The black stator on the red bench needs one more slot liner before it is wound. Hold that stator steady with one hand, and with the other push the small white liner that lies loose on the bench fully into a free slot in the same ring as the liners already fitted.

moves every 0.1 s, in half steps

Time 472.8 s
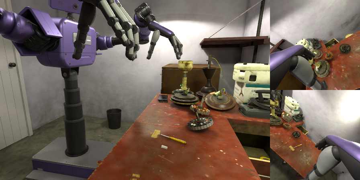C513 R472499388500600501598500479168t526482716i537682718m507683719r478684713l451681680e315432375 L548504527500600500402500520168t526519716i537318718m507317719r478316713l451319680e514458654

R496500500 L497498501
hold
R495498501 Li502500500m501500500r500518502l500504502
Li503500500m502500500r501572489l503539511
Li504500500m503500500r503601448l510593492
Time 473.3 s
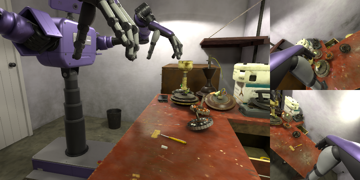C513 R472499388500600501598500479168t526482716i537682718m507683719r478684713l451681680e315433375 L548504527500600500402500520168t526519716i539318718m509317719r478374707l453350690e514458654

Lm503500500r504581408l512602442
Lr504534429l508560422
Ll502513443
Ll501499481
Lr500500496l501500496
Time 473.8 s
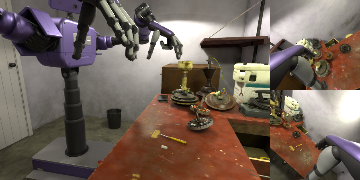C513 R472499388500600501598500479168t526482716i537682718m507683719r478684713l451681680e315433375 L548504527500600500402500520168t526519716i541318718m511317719r483431623l463434610e514458654

Ri499500500m500497500 Ll501500497
Ri496500500m500466497r500482502l500496502 Lr500500496
Ri493500499m501424474r501428488l503461511 Lr500500497
Ri492500499m503409433r503399448l510408492 Lr500499497l500499498
Ri494501499m503438427r504419408l513398442
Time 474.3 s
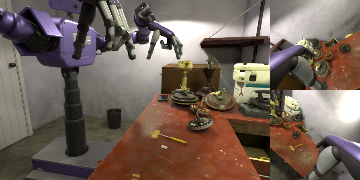C513 R472499388500600501598501479127t526481716i528682717m509587667r480585675l458601681e315433375 L548504527500600500402500520168t526519716i541318718m511317719r483431617l463433605e514458654

Rm503477452r504466429l508440422 Lr500499498l500499498
Ri499500500m501495483r501495469l502487443 Ll500499499
Rm500499490r500500495l500501480
Rm500500493r500500496l501500496
Rt500503501i500490502m500500495r500501493l501501495 Lt500497501i500506501m500503500
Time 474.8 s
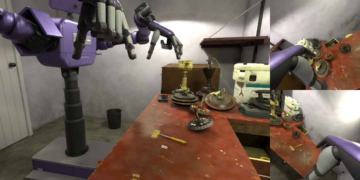C513 R472499388500600501598500479122t526481716i526682717m511576631r483569620l463567609e315433375 L548504527500600500402500520168t526519716i541318719m511317719r483430616l462432604e514458654

R502502501t500511501i500481502 L500498493t500489502i500515501m500512500
R508506502500498500500t500511501i500484501 L503498483t500488501i500514500m500512500
R521516500500494500500t500512500i500488500e559520474 L509498466t500488500i500511500m500512500
R531524502498490499500t500512500i500488500 L513498450t500490500i500512500m500512500
R534526501498490499500t500513500i500487500e571544465 L515498446t500488500i500512500m500512500
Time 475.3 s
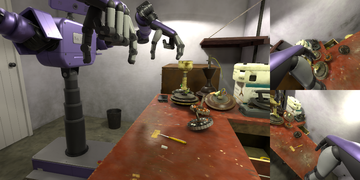C513 R478503389498600500599501484088t526501718i527654719m511576630r483570616l463568604e321435372 L551504519499600501402499521134t527500718i541342720m511337719r483430616l462431604e514457647

R531528502499490497500t500513500i500488500 L514500448t500488500i500511500m500512500
R530524501502490497500t500512500i500488500e559524479 L510498450498502496500t500489500i500512500m500512500
R531524502500488496500t500512500i500488500e554494490 L510496450496504495500t500489500i500512500m500512500
R537526503501486494500t500511500i500488500e557472498 L514498448494506494500t500490500i500512500m500512500
R541528505500484493500t500511500i500488495e559464502 L514500444494508494500t500490500i500512500m500512500
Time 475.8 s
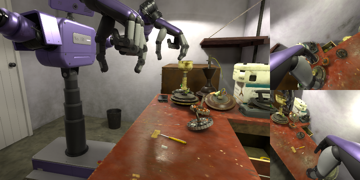C513 R489511389497600500600503496058t526521718i527634719m511576630r483570616l463568604e333437369 L555504504499600501403499524096t527481718i541362720m511357719r483430616l462431604e511457633

R544528505500484493500t500511500i500488488e564458505 L518500438494512494500t500490500i500512500m500512500
R545532506501480491500t500510500i502488480e574454508 L520498430494516494500t500490500i500512500m500512500
R548534505501476491500t500510494i502489485e577460508 L520500422492520493500t500490500i500512500m500512500e488512453
R547536502501476491500t500510488i502490493e581468508 L522502418490524489500t500490500i500512500m500512500e487492462
R546536501501474491500t501510484i501490499e580482505 L522504418488528488500t500490500i500511500m500512500e486474473
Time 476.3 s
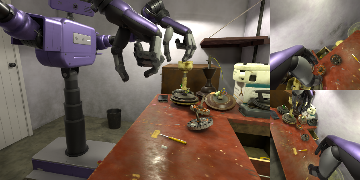C513 R503521390497600498598503519030t527539709i529614698m511576630r483570616l463568604e348425371 L562506483501600499410502543059t527465718i541382720m511378719r483430616l462431604e507454620

R541532501502474489500t502510484i501494499e576508496 L521500424486530487500t500489500i500506500m500511500e489474480
R540530503502476489500t502510490i501494499e574522492 L521498433485530489500t500489500i500503500m500505500e494500483
R537530503501476491500t501508496i500495500e573532490 L518500441485530489500t500494500m500501500e500530484
R535532504500474493500t500506499i500496500e575538491 L518504446485530489500t500498499i500502499m500503499r500500499l501500499e505548484
R533530503500474493500t500505500e573536494 L516506449484530491500t499497500i501500500m500502500r500499500l501500500e503554483
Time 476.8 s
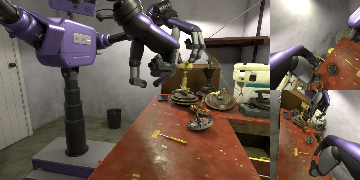C513 R514530391499600497589502545013t529552696i530607698m511576630r483570616l463568604e364430370 L568507465506599492427510568040t527454717i541388719m511387719r483430615l463431604e504451613

R529530503501474491500t500504500e574536497 L513510454486530492500t500497500i500501500m500501500e500554479
R529528503501474494500 L513510459487530490500t500494499i500502500m500501500r500499497l500500498e500544477
R526528503500474496500t500503499i500497499m500501498r500501498l500501498 L510510459488530493500t500499500i499500500m501500500r499500500l500500501e491538472
R526528503500474496500t500502500i500499500m499501500r500501500l500501500 L510512464488530493500t500499500i500499500r500501501l500500501e490542466
R521530503500474496500t501500500i501498500 L510516467488530493500m500499500e486548461
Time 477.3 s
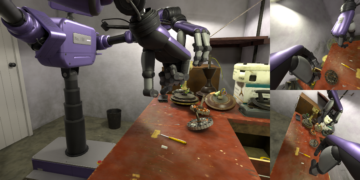C513 R522539392502600497574501567008t529557696i531606698m510576628r483571615l463569604e379437370 L572511453506598483453518586036t527450717i541388719m512387719r483430616l462431604e502458607

R521532503500474496500t501502499i502496498m499500498r500500498l501500498 L508518467488530493500e480548447
R519536504499474497500t500501500i500499499m500500501r500499500l501499500 L507524472491528492500e471554439
R515534502499480497500t500503499i500498499m500500499r500500499l501500499 L505528475492520493500e467544434
R511528502499488497500t500500501i500501501m500500502r500500501l500500501 L503534483493512496500e467532434
R503522502499494497500t500502500i500498500m500500499r500501499l500500499 L499526490495506497500e469526442
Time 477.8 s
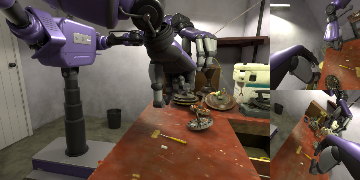C513 R527548392503600498559500581006t530559695i532605698m510576628r483570615l463569603e391443371 L575519445506597476474524593037t527450717i541387719m511387719r483430616l462431604e498466596

R501516503t500500501i500501501m500500502r500500501l500500501 L494518494
L495510501
R498498499
hold
hold
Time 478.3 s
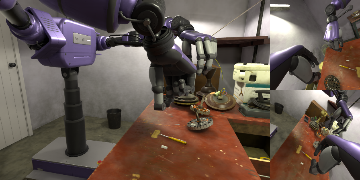C513 R528550392504600497559500581006t530559696i532606698m510576630r483570615l463569604e392444371 L575521444506597476473525593037t527450717i541387719m511387719r483430616l462431604e497468595

hold
hold
R495494501
R493494500i499500500m501501500 L491492507
L491492507
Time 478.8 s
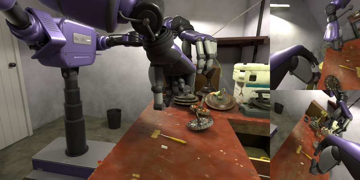C513 R527550392504600497559500581006t529559696i531606698m511576629r483570615l463569604e391444371 L575521444506597476473525593037t527450717i541387719m511387719r483430616l462431604e497468595

hold
Ri499500500
hold
R497500501 L493498505
R496510500e534530506 L493510505e478540462
R496524500e531552502 L494524506e481566461
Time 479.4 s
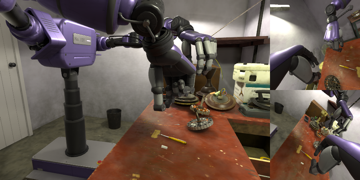C513 R527551392504600497559500581007t529559696i530606698m511576629r483570615l463569604e391446370 L575522444507597475473525593037t527450717i541387719m511387719r483430616l462431604e497470595

R496542500e531562502 L494544506e483580462
R497550501e533562503 L494552503499500502500e483580462
R496548500e535562504 L493552505e483572462
R497540501500500500500e535556504 L493544505e486562464
R497536501e535552504 L494536503e485552466
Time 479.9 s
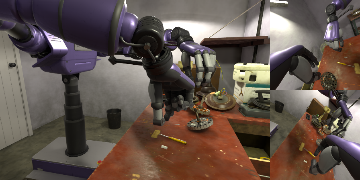C513 R527565392504600497559500581007t529559696i530606698m511576629r483570615l463569604e391461368 L575537444506597475473526593037t527450717i541387719m511387719r483430616l462431604e499492594

R497538501e534550506 L495536504e485546466
R496532500i501500500m499500501e534544506 L495532504e487538467
R496534500e534544506 L495532501e488540470
R497536501e534548506 L495534501e489544471
R497540501e535552504 L494540503e489550471
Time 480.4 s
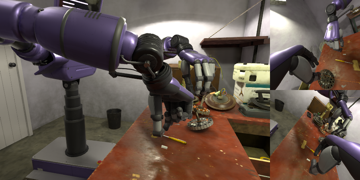C513 R527576392504600497559500581007t529559696i531606698m510576630r483570615l463569604e390473367 L575547444506597475473525593037t527450717i541387719m511387719r483430616l462431604e500507594

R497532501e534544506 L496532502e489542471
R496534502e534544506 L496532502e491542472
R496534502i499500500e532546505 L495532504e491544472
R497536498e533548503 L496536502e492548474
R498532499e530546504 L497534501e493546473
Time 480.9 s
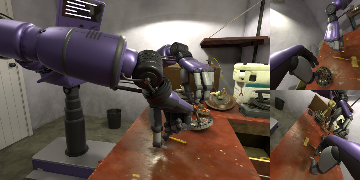C513 R527586392504600497559500581007t529559696i531606699m510576630r483570615l463569604e390485366 L575558444506597475473526593037t527450717i541387719m511387719r483430616l462431604e501524593

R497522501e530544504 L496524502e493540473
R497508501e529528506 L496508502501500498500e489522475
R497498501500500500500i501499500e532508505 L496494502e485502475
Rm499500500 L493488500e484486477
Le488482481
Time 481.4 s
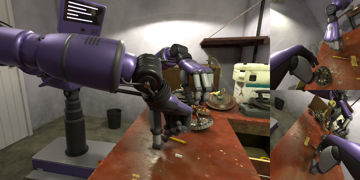C513 R527588392504600497559500581006t529559696i532605699m510576630r483570615l463569604e389490365 L574559444506597475473526593037t527450717i541387719m511387719r483430616l462431604e501532590

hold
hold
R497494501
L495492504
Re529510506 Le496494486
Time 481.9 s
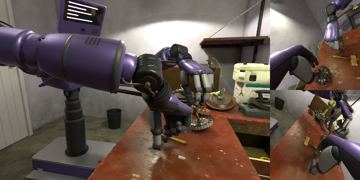C513 R527588392504600497559500581006t529559696i532605699m510576630r483570615l463569604e390490365 L574559444506597475473526593037t527450717i541387719m511387719r483430616l462431604e501532590

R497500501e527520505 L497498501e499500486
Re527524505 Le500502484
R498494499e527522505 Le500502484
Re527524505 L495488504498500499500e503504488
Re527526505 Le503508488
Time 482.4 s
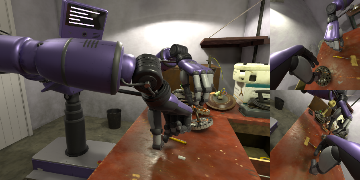C513 R527588392505600497559500581006t529559696i532605699m510576630r483570615l463569604e388496365 L575559444507597475473526593037t527450717i541387719m511387719r483430616l462431604e503536590

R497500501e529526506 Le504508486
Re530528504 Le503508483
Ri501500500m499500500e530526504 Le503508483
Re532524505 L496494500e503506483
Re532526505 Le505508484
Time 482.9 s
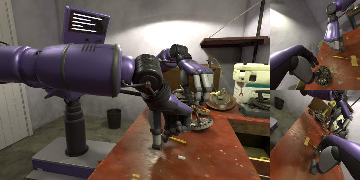C513 R527588392505600497559500581006t529559696i533605699m509576630r483570615l463569604e387504364 L574559444507597475473526593037t527450717i541387719m511387719r483430616l462431604e506542589

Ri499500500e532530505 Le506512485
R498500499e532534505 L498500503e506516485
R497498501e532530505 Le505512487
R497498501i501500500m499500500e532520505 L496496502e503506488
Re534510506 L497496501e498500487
